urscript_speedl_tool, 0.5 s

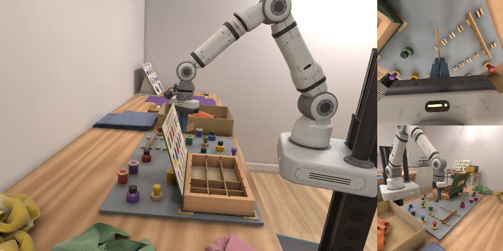R -3 306 965, 0 100 0, -80 0 59, 2. Camera 402, 2 29 96, 100 -7 0

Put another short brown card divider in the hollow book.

speedl(in_tool([0.002, -0.193, -0.015, -0.02, 0.00, 0.71]), a=5)
rq_move(255)
